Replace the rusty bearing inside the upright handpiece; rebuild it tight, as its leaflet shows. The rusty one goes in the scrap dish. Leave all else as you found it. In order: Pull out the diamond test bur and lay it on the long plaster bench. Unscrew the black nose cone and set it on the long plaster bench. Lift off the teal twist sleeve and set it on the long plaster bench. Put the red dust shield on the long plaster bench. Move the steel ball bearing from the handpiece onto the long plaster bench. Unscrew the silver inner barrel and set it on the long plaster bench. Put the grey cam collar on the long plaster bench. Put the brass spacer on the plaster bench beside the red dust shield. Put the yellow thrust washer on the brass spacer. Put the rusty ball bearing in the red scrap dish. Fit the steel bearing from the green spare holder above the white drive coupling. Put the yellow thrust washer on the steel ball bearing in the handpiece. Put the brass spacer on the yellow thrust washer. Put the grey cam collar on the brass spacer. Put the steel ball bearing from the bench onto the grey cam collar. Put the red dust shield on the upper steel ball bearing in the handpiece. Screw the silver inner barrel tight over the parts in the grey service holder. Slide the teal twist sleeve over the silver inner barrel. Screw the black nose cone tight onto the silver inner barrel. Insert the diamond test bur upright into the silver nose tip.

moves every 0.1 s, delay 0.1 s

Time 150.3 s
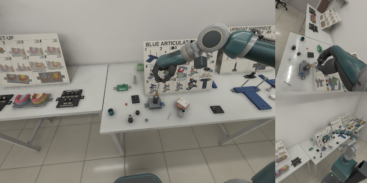C549 R526582336495600502408495538007t515537624i524558625m506559625r490542556l478542551e613539274 E494549

R536515504500505500500
R543520505500507499500
R547524506500507499500
R547527506500507500500
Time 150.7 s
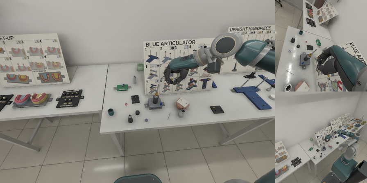C549 R543590338496600502412495547006t515537624i524558625m506559625r490543556l478542551e619548263 E494549

R546529506500507500500
R545530506501507499500
R544531506501507499500
R541532505500506500500
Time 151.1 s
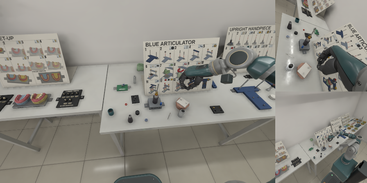C549 R561601341496600503416495555006t515537624i524558625m506559625r490543556l478542551e621553256 E494549

R537532505500506500500
R529531504500505499500
R519528502500503499500
R509524500
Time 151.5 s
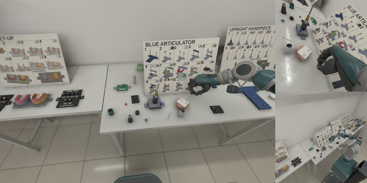C549 R578617344496600503422495562006t515537624i524558625m506559625r490543556l478542551e622556252 E494549

R503519499
R500515499
R499511499
R499508500
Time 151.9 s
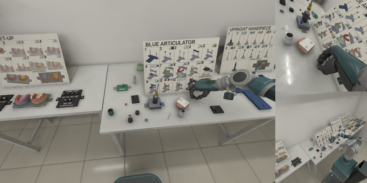C549 R580624344496600503422495562006t515537624i524558625m506559625r490543556l478542551e622556253 E494549

R499505499
R498503499t500504499i499497499m500497499
R498501499t500501500i500499500m500499500
R499501499t500499500i500501500m500501500
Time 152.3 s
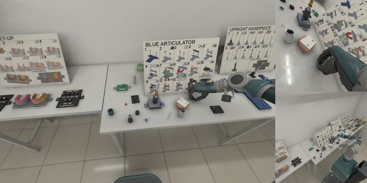C549 R580627344496600503422495562007t515536624i523558625m506559625r490543556l478542551e622556254 E494549

Rt500499500i500502500m500502500
Rt500498500i500503500m500503500
Rt500497500i500503500m500503500
Rt500495500i500503500m500503500
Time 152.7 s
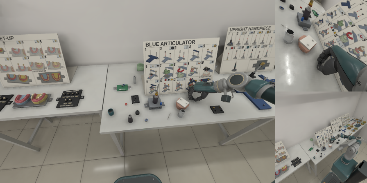C549 R580627344496600503422495562010t515536624i524561625m506562625r490543556l478542551e622556254 E494549

R499499499i500501500
R499496498t500495501m500499500
R499492498t500496501
R499487499m500499500r500499502l500499501
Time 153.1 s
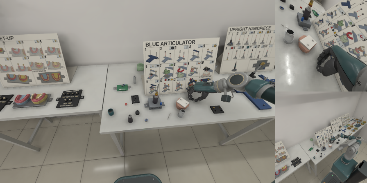C549 R580627344497600503422496562016t515532624i524563625m506564625r490543556l478542551e622556254 E494549

R499485500i500501500r500498506l500498505
R499485499m501501500r500499504l500498504
R498484499t500504500i500497500m501497500r500499508l501498508
R494482498t500505499i500498499m500498499l501499505
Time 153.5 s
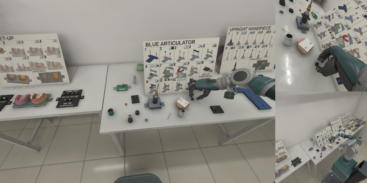C549 R580621344496600503422495562018t515530624i524563625m506563625r490541560l478540555e622556252 E494549

R486479497500498500500t501509498i499496499m500496499r500500502l501500502
R474471495500496500500t500501500i500499500m500499500r500500502l500500501
R464465494500495500500t500503499i500498500m500498500r500499500l500501500
R459465493500494500500t499497501i500500501m500500501r500499502l500500501
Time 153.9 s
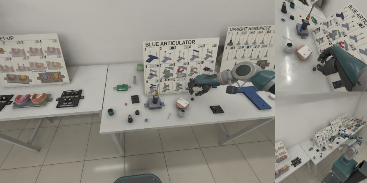C549 R574612343496600503420495560008t516537623i523560625m506560625r490541564l479539558e622555252 E494549

R458468493500494500500t500501500i500499500m500499500
R459471493500494500500t500497501i500501500m500501500
R459474492500494500500
R459474493500494500500e494487517
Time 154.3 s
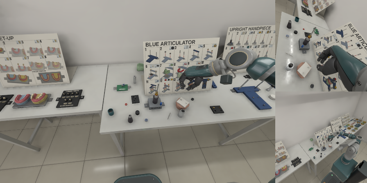C549 R557598340496600503415495553009t515535624i523559625m506559625r490540566l479539559e621553258 E494549

R458474493500494500500
R458475493500494501500
R459478492500494501500
R460480493500494500500
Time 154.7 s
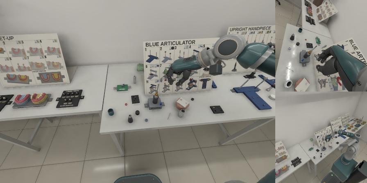C549 R539588338496600502411495545011t515534624i524560625m506560625r490540566l479539559e617547267 E494549

R462485493500494500500
R472494495500496500500
R484503497500498500500
R493512498500499501500e499501502
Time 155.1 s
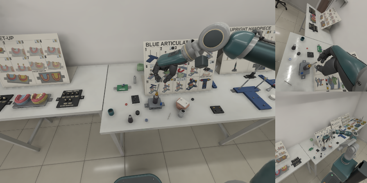C549 R525582335496600502408496538011t515534624i524560625m506560625r490540566l479539559e612543276 E494549

R498519498e501504499
R499526499e502508499
R499530499e501509500
R499527499
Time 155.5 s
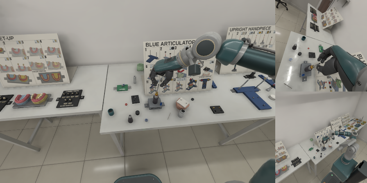C549 R523590335495600502407495537011t515534624i524560625m506560625r490540566l479539559e612544277 E494549

R500521499
R499515499
R499511499
R499507499
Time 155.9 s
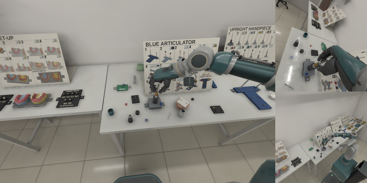C549 R523599335495600502407495537011t515534624i524560625m506560625r490540566l479539559e612547277 E494549

R499505499t500503500i500498500m500497500
R499503499t500505500i500496500m500496500
Rm500496500
Rt499500500i500496500m500496500
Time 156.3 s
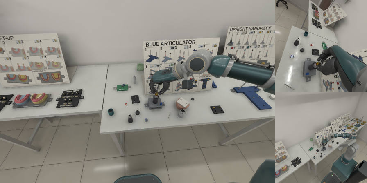C549 R523602335495600502407495537008t515535624i524559625m506558625r490540566l479539559e612548277 E494549

Ri500496500m500501500
R499500499t500499500m500501500
Ri500495500m500501500
Rt501504499i500499500m500498500
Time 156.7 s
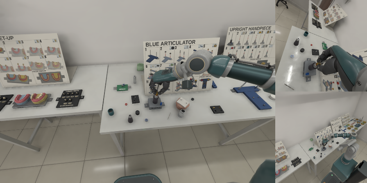C549 R523602335495600502407495537006t515535625i524554625m506558625r490540566l479539559e612548277 E494549

Rt501509498i499498499m500496499r500501498l500500499
Rt501507498i499500499r500500497l501500497
R499498499i499498498
R499495499t500506498m500497498r500500497
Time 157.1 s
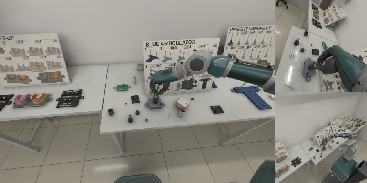C549 R523602335495600502407495537003t515537624i524554625m506557626r490540565l478539558e612548277 E494549

R499491499t500507498i499496499m500496498r500500497l501500498
R499488499i499497499l500500498
R499485499r500500497l500501498
R499483499l500501498
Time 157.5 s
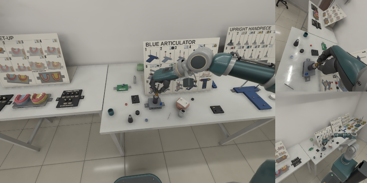C549 R523599335495600502407495537003t515537624i523554625m507556625r490540561l479539555e612547277 E494549

R499481499
R499480499r500501498l500501498
R499480499e499491499
R499481499
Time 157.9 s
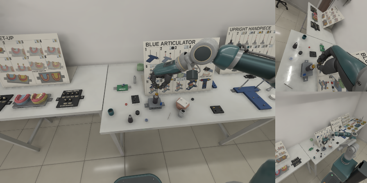C549 R523591335495600502407495537003t515537624i523554625m507556625r490540559l479540553e612545277 E494549

R499482499r500501499l500501499
R499484499
R496488499
R493493498r499501499
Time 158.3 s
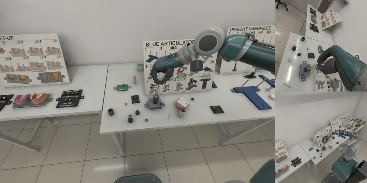C549 R523583335495600502407495537003t515537624i523554625m507556625r490541557l478542552e612542277 E494549

R486500496
R477507494500499500500
R471513492
R469517492500499500500i500498499
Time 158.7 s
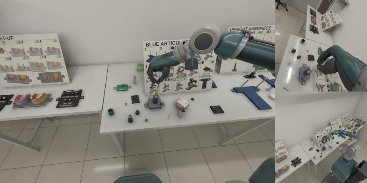C549 R517583334495600502407495537003t515537624i523554625m507556625r490542557l478542552e609541280 E494549

R470520492501499500500e485497518
R470523492501498500500e485497518
R470523493t499508498m499495498
R470524492500499500500t499507498i500498500r500501499
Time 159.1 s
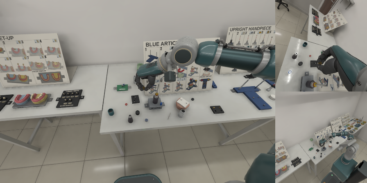C549 R504592331496600502406495535003t515537624i524554624m507557625r490542557l478542552e603539288 E494549

R470525492500499500500
R469527492
R470532493500499500500
R471536493t500508497i499498499e476511522
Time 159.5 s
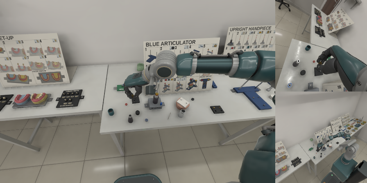C549 R492603328496600502406496534002t515537624i524554625m506557625r490543556l478542551e594540298 E494549

R476535494501499501500t500509497m500494497e479514518
R484530495t500510497i499497499e486514512
R492522497t500509497
R497516499500500500500t500508497l500500499
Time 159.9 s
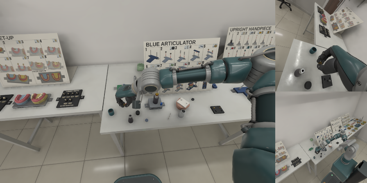C549 R482618326495600502405495532002t515538624i524554625m506557625r490543556l478542551e585546305 E494549

R499513499t500506498i499498500m500494498
R500512499
R499510499l501500500
R499508499i500498499
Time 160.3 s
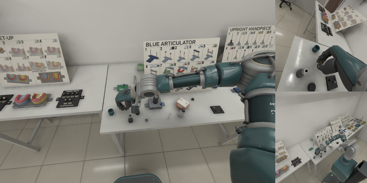C549 R482625326495600502405495532002t515538624i523554626m506557626r490543556l478542551e584551307 E494549

R499506499
R500504499m500495497
R500503499t500503499i500499500m500498499
Rt500499500i499500500m500501500
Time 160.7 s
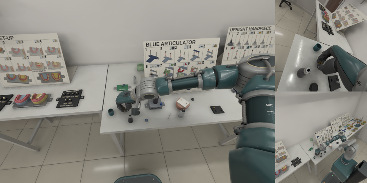C549 R481627326495600502405495532002t515538624i524553625m506556626r490543556l478542551e583552307 E494549

R499501500i499501500
Rt500498500i499502500m500501500
Rt500497500i500503500m500502500
Rt500496500i500504500m500503500
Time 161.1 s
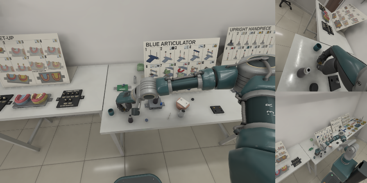C549 R481627326495600502405495532005t515536624i523555625m506558626r490543556l478542551e583552307 E494549

Rt499494501i500508500m500505500r500499502l500499501
R500500498t499493501i500505500m500503500r500498506l500498505
R500497498t499492501r500499504l500499504
R500493499m500499500r500497504l501499506
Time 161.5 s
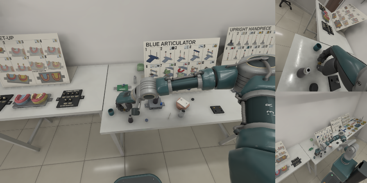C549 R481627326495600502405495532013t515534624i523562625m506563626r490542558l478541552e583552307 E494549

R499488499t500498500r500498504
R499485499t500502500l501499504
R499485499t501503500l500500502
R500484499t500504500i500499500m500499500r500501503
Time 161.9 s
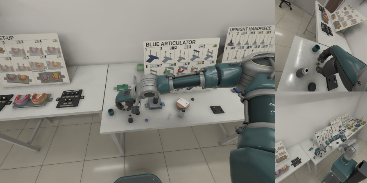C549 R482623326495600502405495532018t515529624i523562625m506562626r490539564l479539558e584550306 E494549

R503482499t501504499i500497499m500497499r500501501
R509477501t501508498i500495499m500495498r500501499l501500498e510484491
R520468504500501500500t500501500i500499500m500500499r500500501l501500500
R529460506r500500501
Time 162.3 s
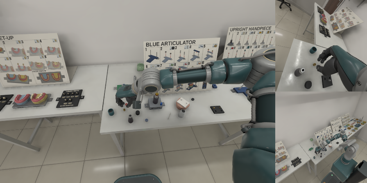C549 R484615326495600502405495532010t515534624i523559625m506559625r490540565l479540559e587545304 E494549

R534461505500501500500
R534465506500501499500i500501500
R533468507500501499500m500500501
R533469507500501499500e523497474
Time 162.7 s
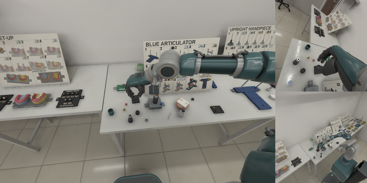C549 R497599329495600502406495534011t515533624i523560625m506561625r490540566l479539559e599540293 E494549

R534470507500502500500e519497475
R534472507
R533477507499501499500
R530482506499501499500
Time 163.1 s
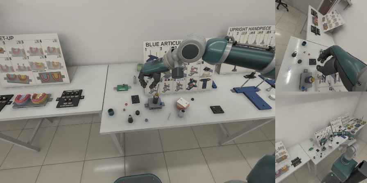C549 R512586333495600503407494536012t515533624i523560625m506561626r490540566l479539559e608539282 E494549

R522492504
R513502502
R505513500
R500522500
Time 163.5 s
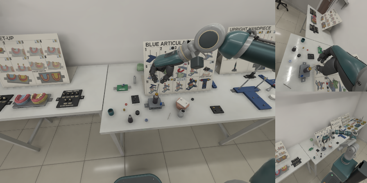C549 R523583335495600502407495537012t515533624i523560625m506561626r490540566l479539559e612542277 E494549

R499530499
R499533499
R499530499e502506499
R499524499
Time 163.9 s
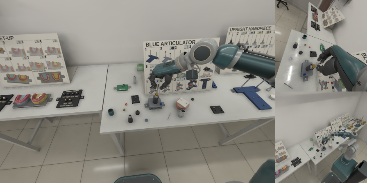C549 R523594335496600501407495537012t515533624i523560625m506561626r490540566l479539559e612545277 E494549

R499516499
R499512499
R499508499
R499506499t500503500i500498500m500496500
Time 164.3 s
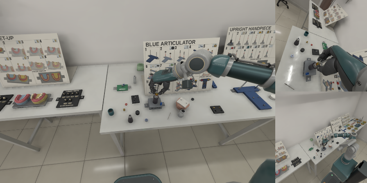C549 R523603335496600501407495537012t515533624i523560625m506561626r490540566l479539559e612547278 E494549

R499504499t500505500i500496500m500494500
Ri500496500
Rt500500499i500495500m500500499
Rt500505498i500499499m500497498
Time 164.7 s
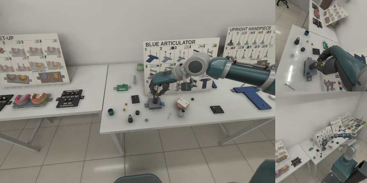C549 R523604335496600502407495537008t515534625i524557625m506558627r490540566l479539559e612547278 E494549

Rt501509497i499498499m500495497r500500498l500500499
Rt501514496i499497498m500493497r500500497l500500497
Rt501512497
Rt501512496r500500497
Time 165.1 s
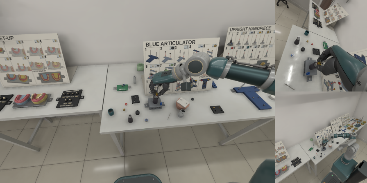C549 R523604335496600502407495537006t516536624i523557625m507558625r490540564l479540557e612547278 E494549

Ri499496499m499493497r500500497l501501498
R499500499l501501498
R499497499t500511497r500500497l500501498
R499493499
